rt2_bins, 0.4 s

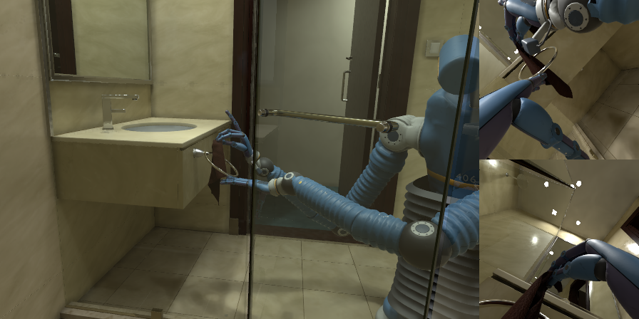R 637 -721 764, 93 -36 10, -10 3 99, 1, tips 13 31 144, 24 45 143, 6 48 144, -19 163 112. L 597 -591 522, 25 -49 -84, -38 75 -55, 116, tips 15 27 139, 28 -167 103, 4 -172 118, -18 -163 112. Camera 1355 408 976, -57 -79 -21, -81 58 2

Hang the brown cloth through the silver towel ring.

0 128 128 128 128 128 128 255 128 128 128 128 128 128 128 128 128 128 128 128 128 128 128 128 128 128 0 128 128 128 128 127 127 128 128 128 128 128 128
